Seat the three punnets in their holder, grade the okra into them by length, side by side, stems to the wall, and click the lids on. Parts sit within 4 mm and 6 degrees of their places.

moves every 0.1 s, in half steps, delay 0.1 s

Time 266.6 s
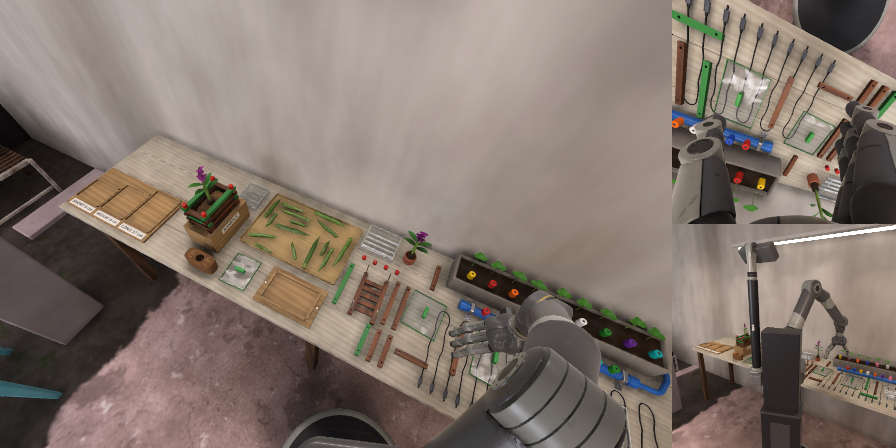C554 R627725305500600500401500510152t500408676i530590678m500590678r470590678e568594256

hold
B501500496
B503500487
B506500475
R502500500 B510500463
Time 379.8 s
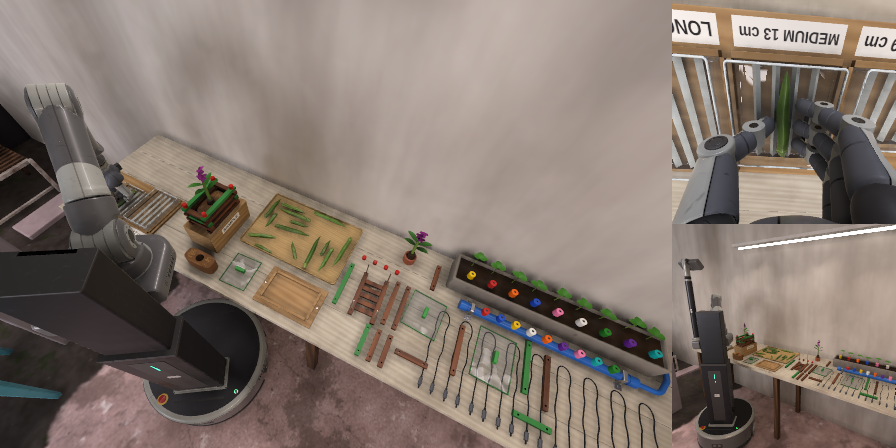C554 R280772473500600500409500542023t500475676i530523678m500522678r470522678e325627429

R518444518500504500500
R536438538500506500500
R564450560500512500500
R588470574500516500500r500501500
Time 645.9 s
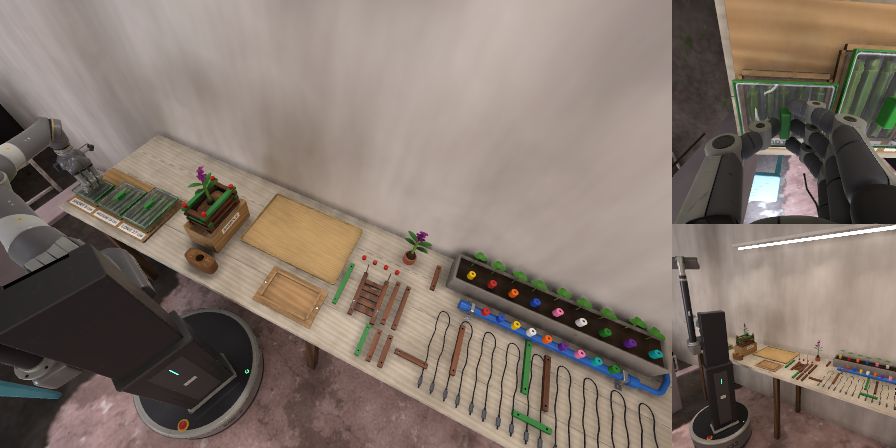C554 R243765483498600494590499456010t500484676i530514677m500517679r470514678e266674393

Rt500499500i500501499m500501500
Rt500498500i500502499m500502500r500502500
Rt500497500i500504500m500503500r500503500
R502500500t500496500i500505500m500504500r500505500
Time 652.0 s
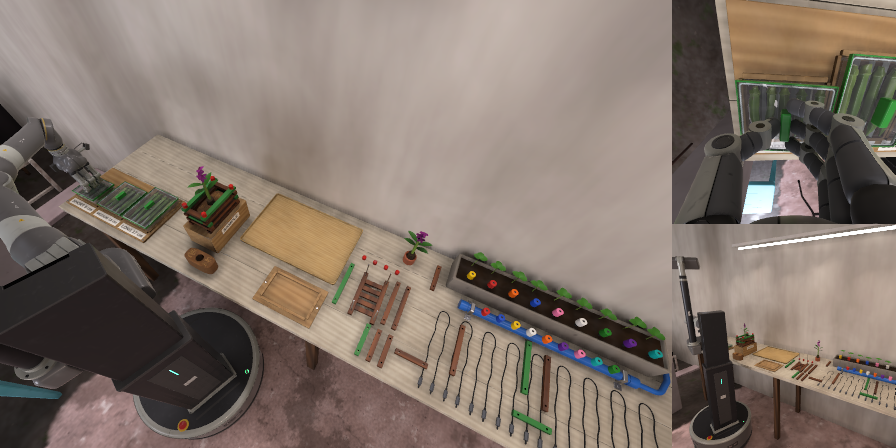C554 R243765483508600496590491457010t500484675i530512677m500517678r470513677e267677393

hold
hold
hold
R498498500498500496500t500504499
R498496502498500494500
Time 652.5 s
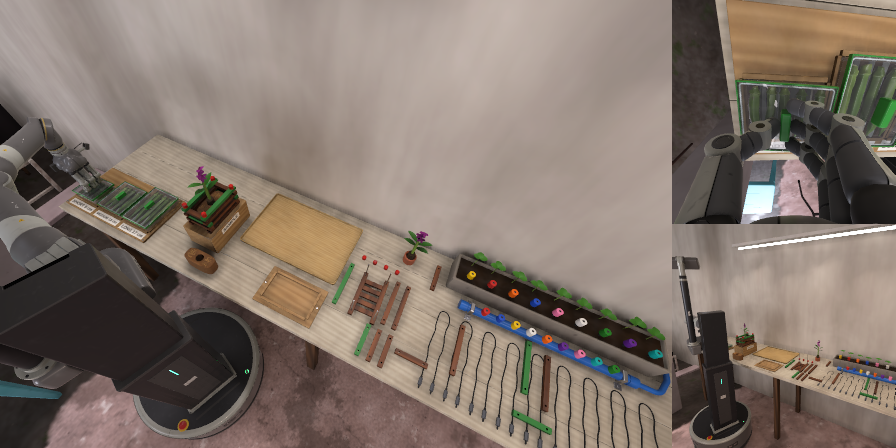C554 R243765483508600496590492457010t500484675i530512677m500517678r470513677e267677393

R496496502498500494500
R496496502496500494500
hold
Rm500495499r500498500
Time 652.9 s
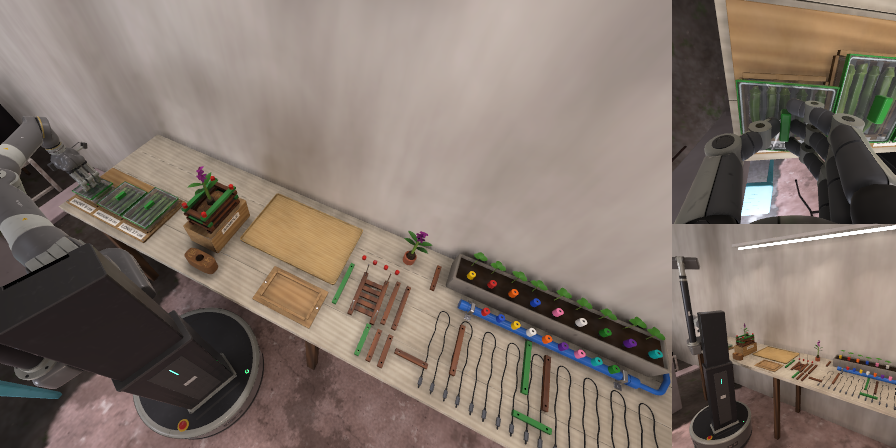C554 R242764484513599494589486457010t500484676i530512677m500517678r470513677e270678397

hold
hold
R500500500
Rt500503499i500500499m500496499r500499500
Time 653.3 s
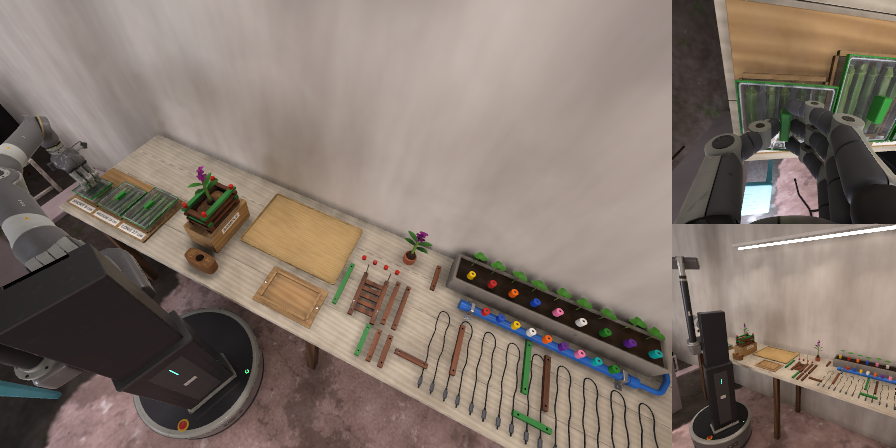C554 R242764484513599494589486457010t500484676i530512677m500517678r470513678e270678398

R498498500498500496500i500501500
R496496502498500494500
R496496504496500494500t500502499r500499499
hold
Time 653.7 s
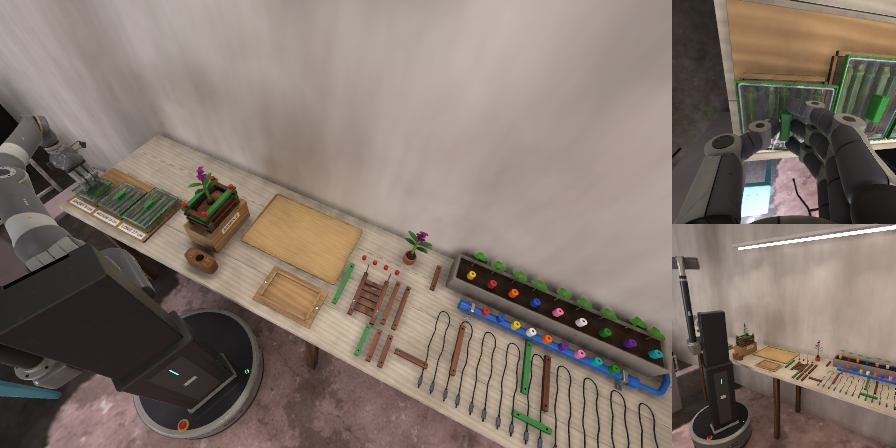C554 R241763484516598493589483457011t500483676i530512677m500517678r470513678e272679400

R500498502500500498500
Rt500503499
Rt500504499
R500500500i500499500
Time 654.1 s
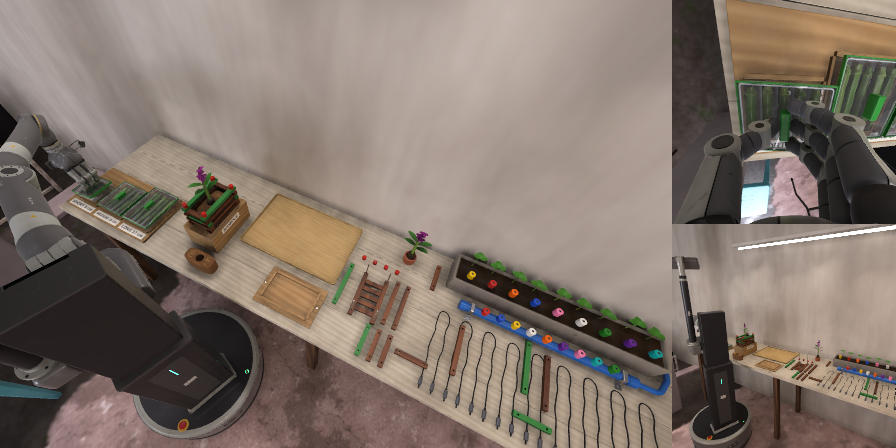C554 R241763484517598492588481457011t500483676i530512677m500517678r470513678e274680403

R500502498500500502500
R502502498502500506500
R504502498504500508500t500503499
R504504498504500506500
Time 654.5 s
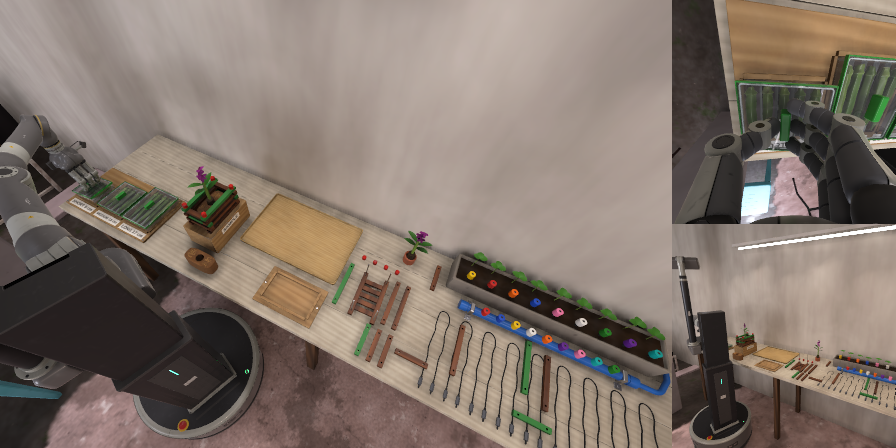C554 R241764484514599493589484457011t500483676i530512677m500517678r470514678e273679401

R504504498504500506500t500502499
R504504498504500508500i500500501m500497499
R506504496504500508500
R506504496504500506500m500496498
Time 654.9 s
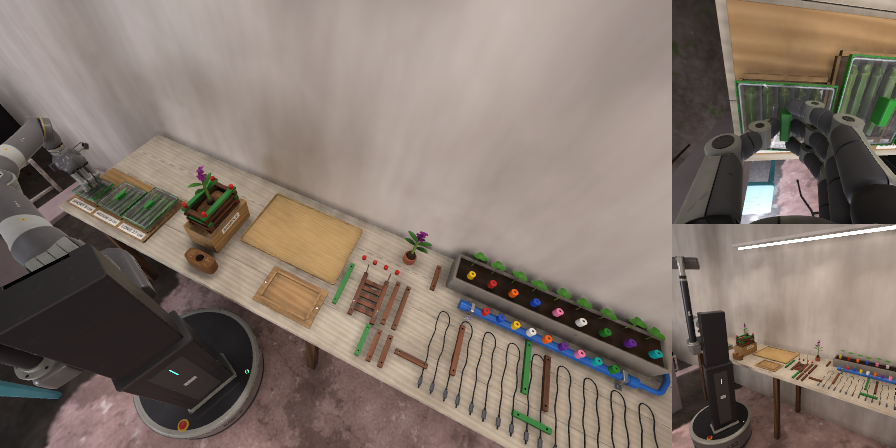C554 R242765483508600496590491457011t500483676i530512678m500517678r470514678e267677394

R506504498504500506500i500500499
R504502498504500508500m500497499r500499500
R504502498502500508500m500496499
R504504498502500506500t500503499
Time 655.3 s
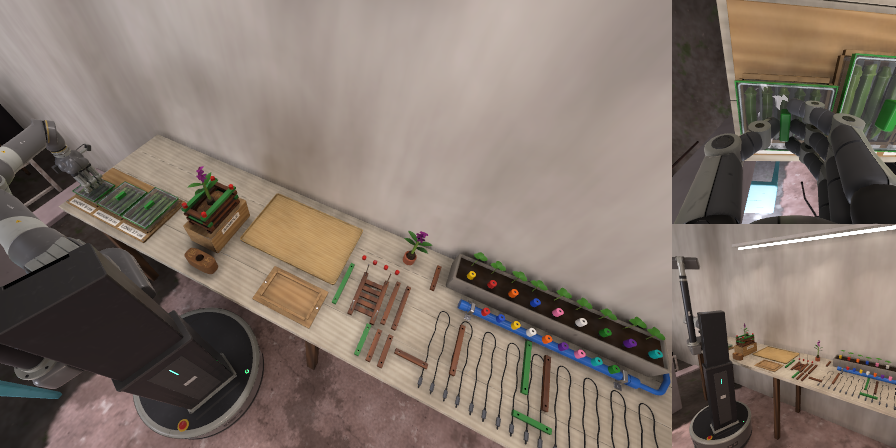C554 R243766483502600499590497457011t500483676i530512677m500517678r470514678e264675390

R504504498504500504500t500504499i500499500
R502500498502500502500
hold
Rt500503499
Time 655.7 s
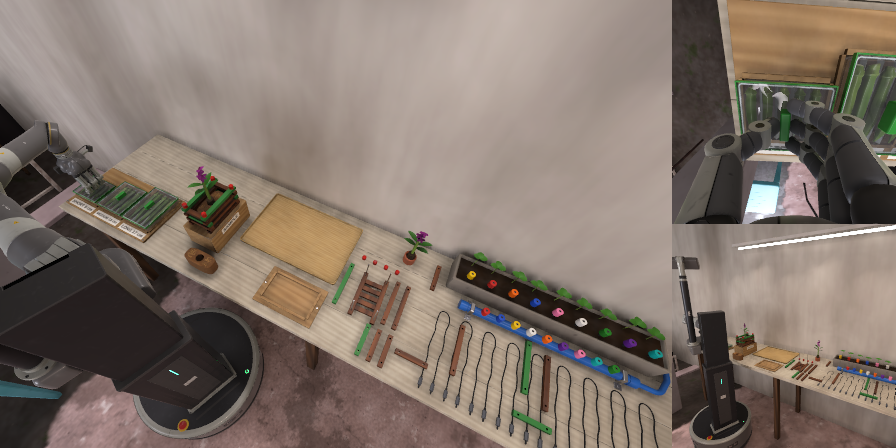C554 R244766483500600500590500457011t500483676i530512677m500517678r470513678e263675388

hold
R502500500t500502499m500497499
R504498498502500504500
R504496498504500506500i500501500
R504494498504500506500m500496499
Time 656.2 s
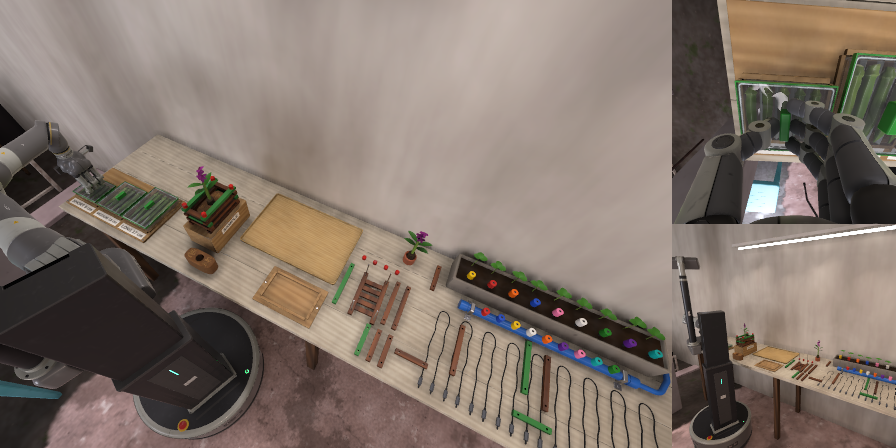C554 R244766483499600501590501457011t500483676i530512677m500517678r470513678e263674388

R504496498502500506500
R504496498502500504500i500499500
R502496498502500504500t500503499i500499500
hold
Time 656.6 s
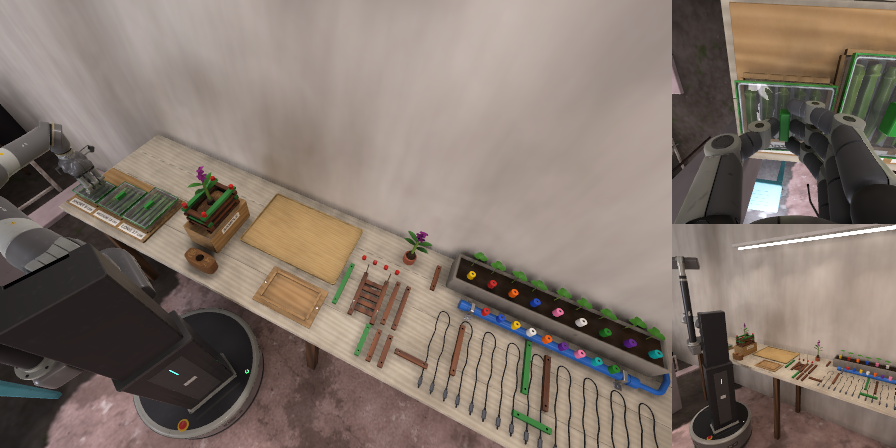C554 R245765482495600503590506457011t500483676i530513677m500517678r470513678e261673385

hold
hold
R502498500500500502500
R504498498502500504500
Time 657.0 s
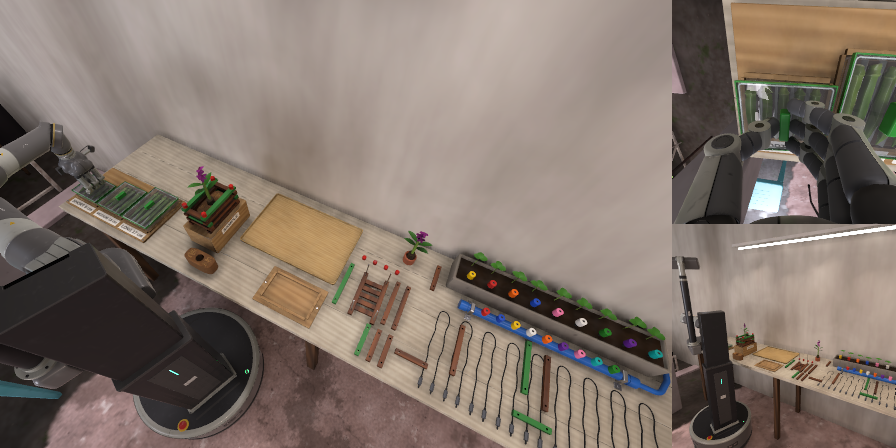C554 R245765482494600503590507457011t500483676i530512677m500517678r470513678e261672385

R504496498502500504500
R504496498502500504500
hold
hold
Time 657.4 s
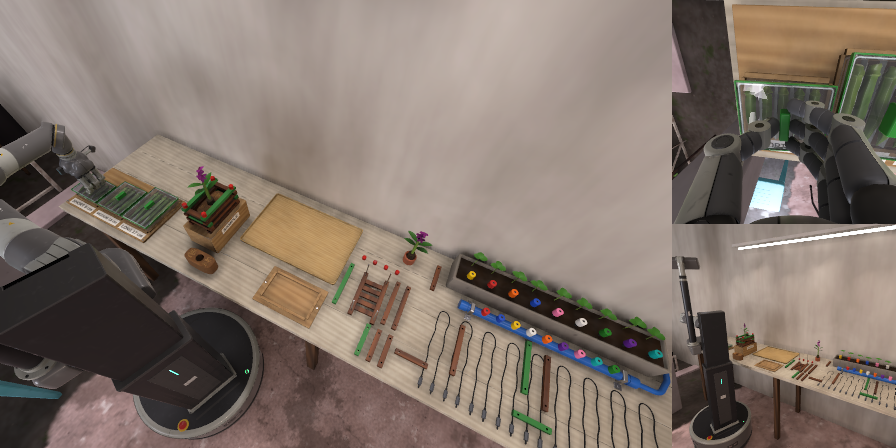C554 R245764482490599505590511457011t500483676i530512677m500517678r470513678e261671384

Rt500503499
hold
hold
R504498498502500504500
R504496498504500506500
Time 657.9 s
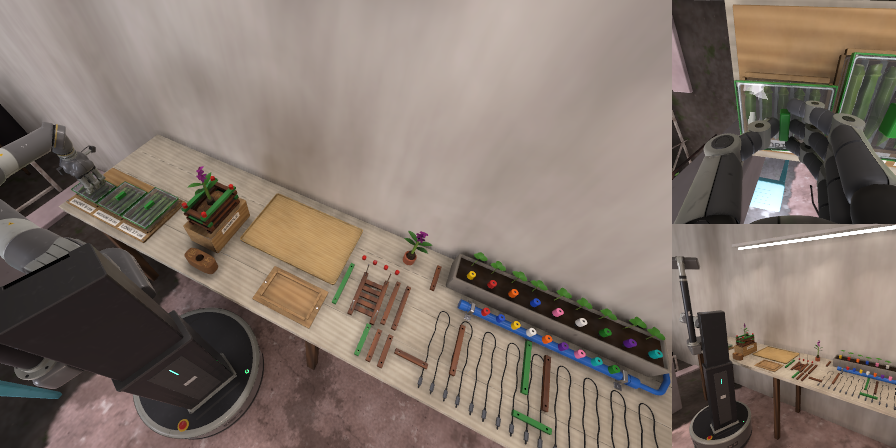C554 R245764482489599505589512457011t500483676i530512677m500516678r470513678e260670383

R504496498
hold
hold
hold
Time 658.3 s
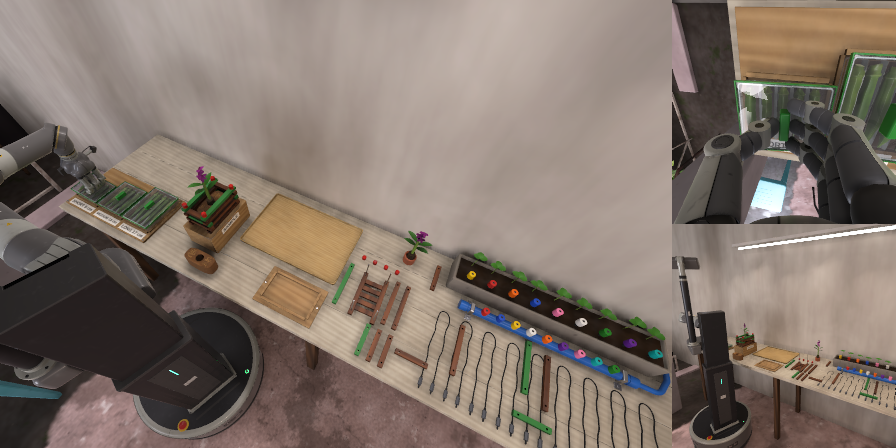C554 R246764482487599507589514457011t500483676i530512677m500516678r470513678e260670382

R504498498502500504500
R506498498504500508500
R504498498
R502500500500500500500
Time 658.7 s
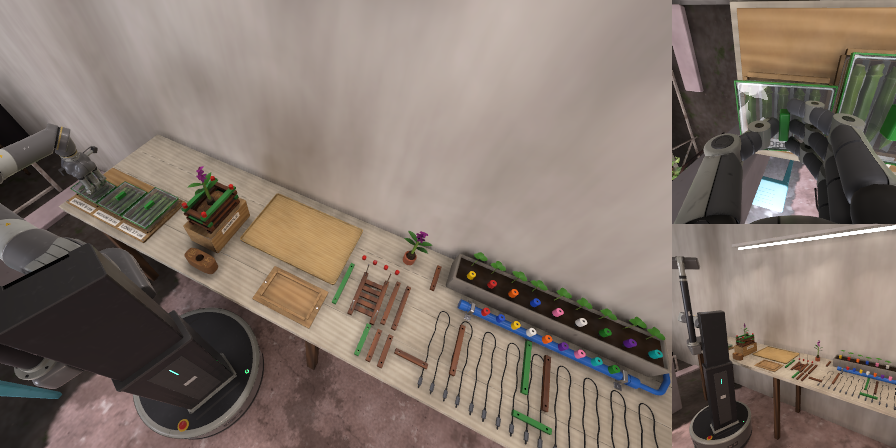C554 R246763482484598508589518458011t500482676i530512677m500516678r470513678e259669381

R496504502496500494500
R492506504494500488500
hold
R498502500498500496500
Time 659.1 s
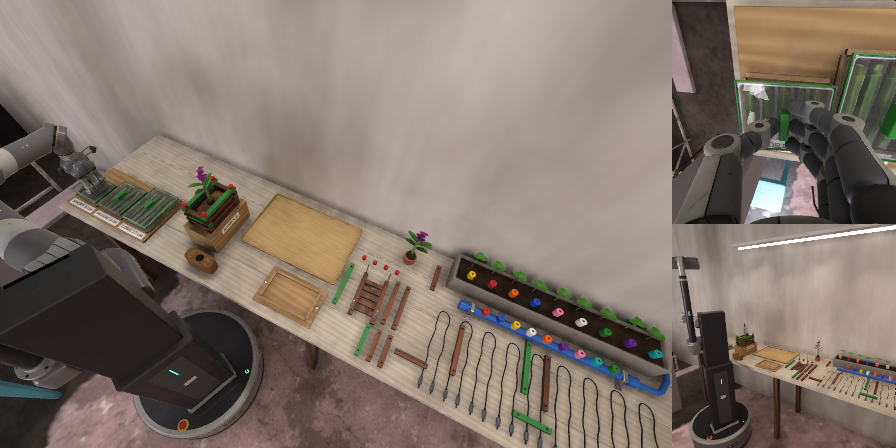C554 R245764482490599505590512457011t500482676i530512677m500516678r470513678e260671383

hold
R500500500
R502498500500500502500
R506494498504500510500
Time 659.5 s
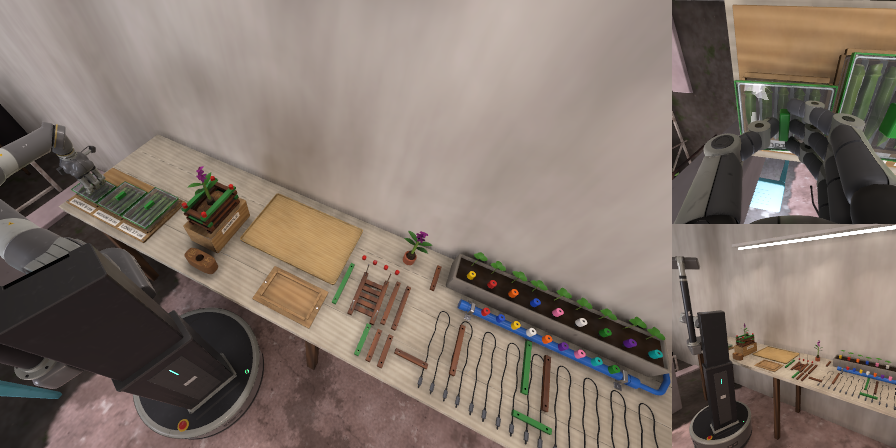C554 R245764482490599505590511457011t500482676i530512677m500516678r470513678e261671383

R510492494508500516500
R508494494506500512500
R504498498502500502500
R496506504496500490500
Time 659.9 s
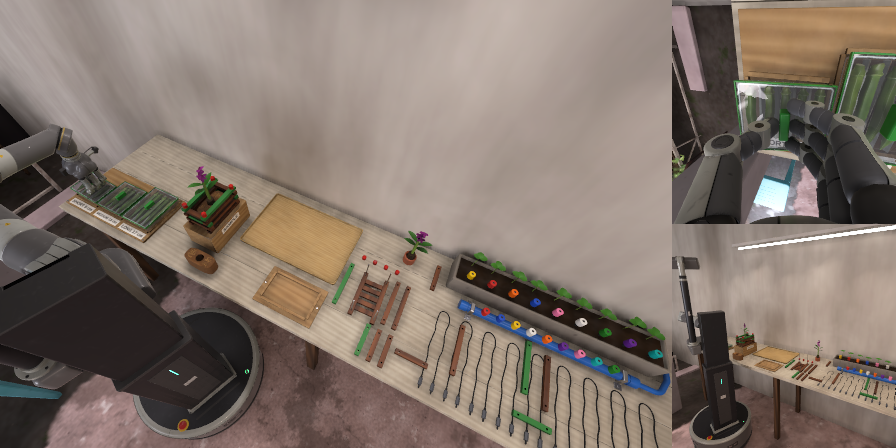C554 R247763481482598509588520458011t500482676i530512677m500516678r470513678e259668381

R490508506492500484500
R494506504494500488500
hold
R500498498
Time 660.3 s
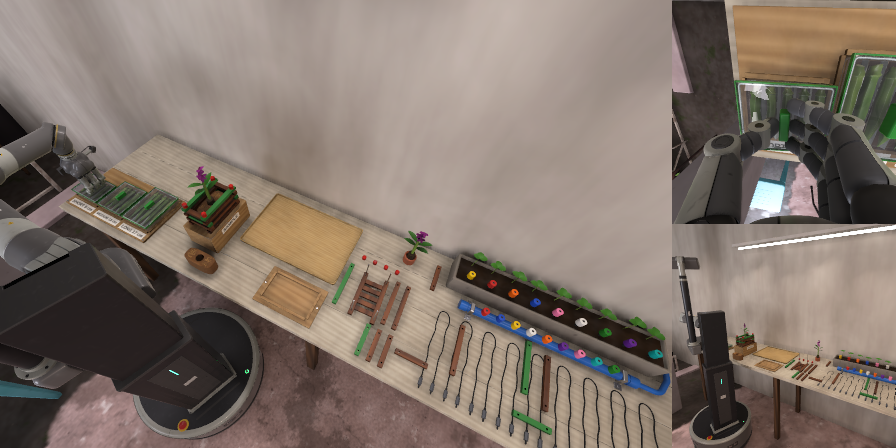C554 R245764482490599505590511457011t500482676i530512677m500516678r470513678e261670383

hold
hold
R496504502496500492500
R490508504492500486500
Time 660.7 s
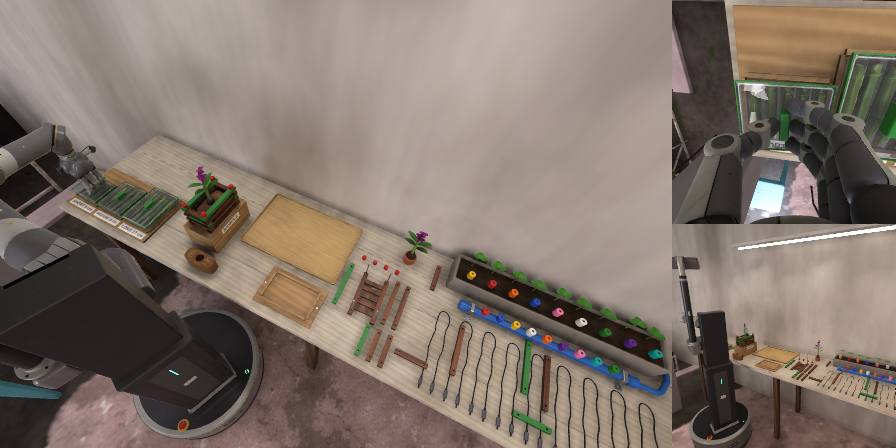C554 R245764482493600504590508457011t500482676i530512677m500516678r470513678e261671384

R490508506492500486500
R490502506494500488500
R490496504492500486500
R490494504492500484500
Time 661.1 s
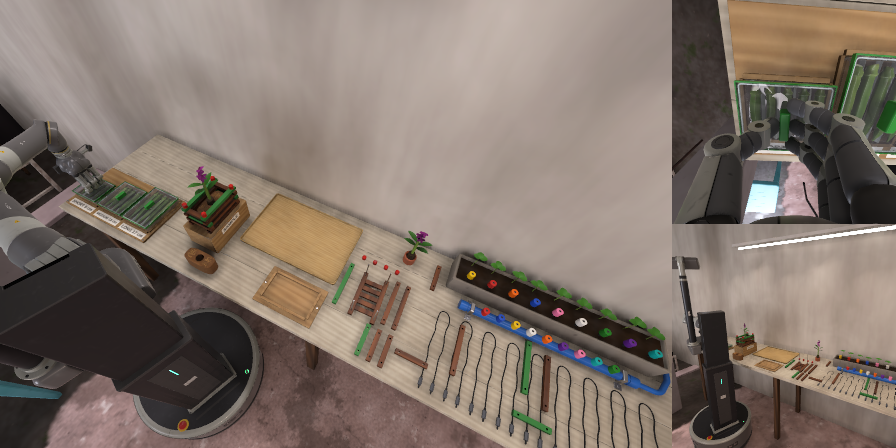C554 R243765483502600499590498457011t500482676i530512677m500516678r470513678e264674389

R490492506492500486500
R490492504492500486500
R490494506492500486500t500502499i500501500m500497499
R492496504494500490500
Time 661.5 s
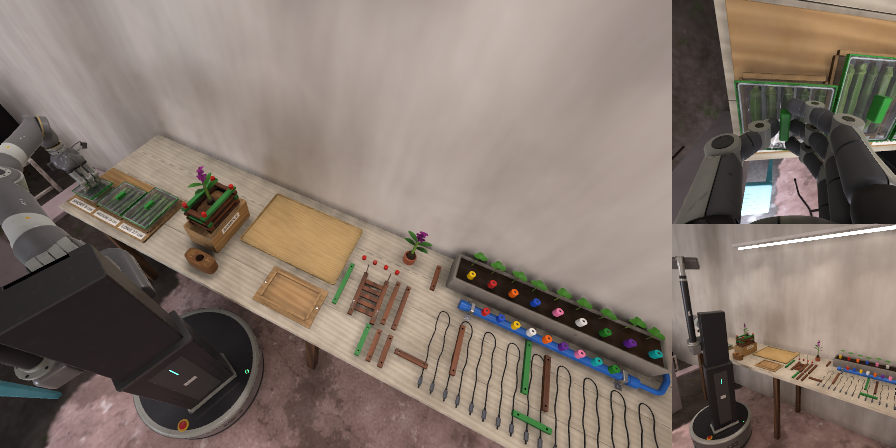C554 R241764484515599493589484457011t500483676i530512677m500517679r470513678e270678399

R498500500500500502500
R506506496506500512500t500503499i500499500m500496498
R508506494508500516500i500498500m500495498
R510506494508500516500
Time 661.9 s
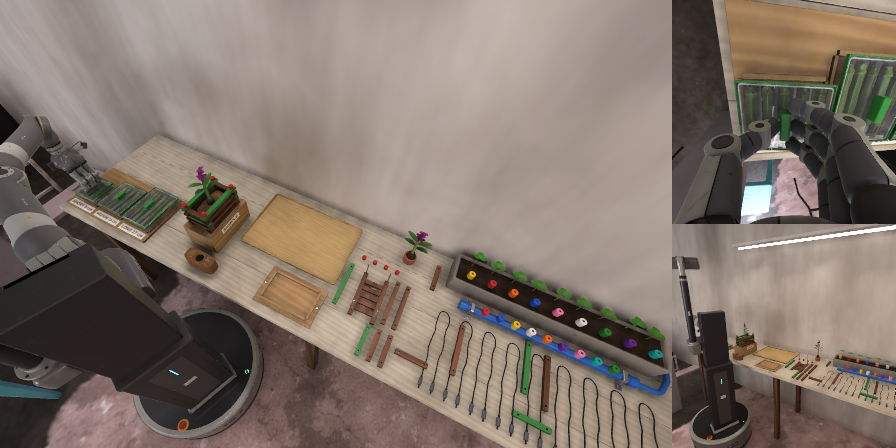C554 R242764484512599494589487457011t500483676i530513678m500517678r470514678e271678400

R510508494508500516500r500498499
R510506496510500516500
hold
hold
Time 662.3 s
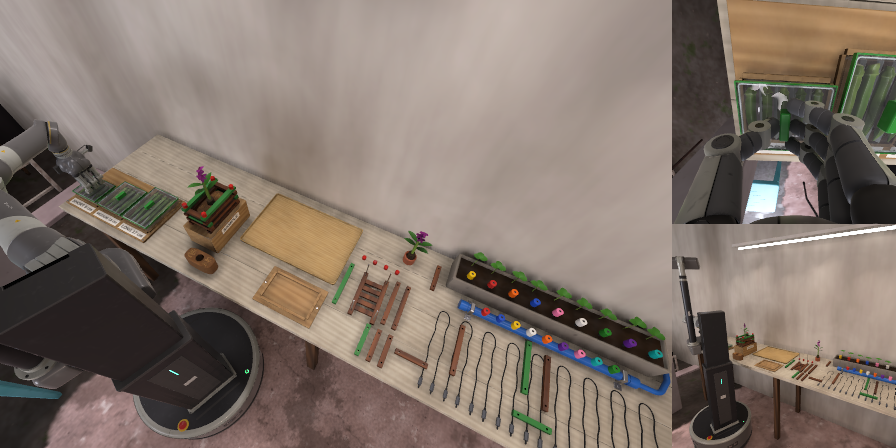C554 R244766483500600500590500457011t500483676i530512678m500517678r470513677e264673389

hold
Rr500499500
hold
R504496498502500504500
R508492496506500512500
